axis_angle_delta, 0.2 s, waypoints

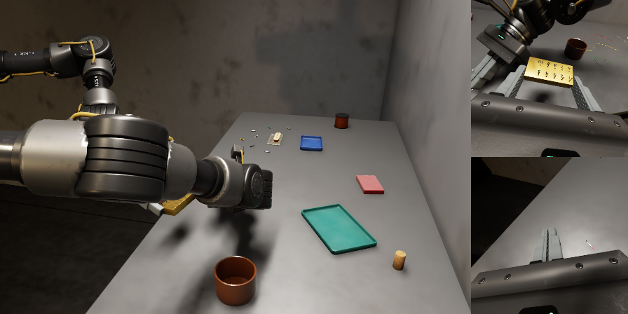R 632 -178 18, 1 87 -50, 100 -1 0, 1. L 500 -249 82, 52 -78 -35, -84 -54 -5, 80. Camera 334 -880 472, 40 81 -42, 89 -45 -1

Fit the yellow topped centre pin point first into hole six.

right position: -0.1 -0.7 1.5; rotation: -0.99 -0.06 -0.10 4.9; gripper: 0.5
left position: -0.1 0.0 0.1; rotation: -0.80 -0.61 0.02 0.3; gripper: 7.0
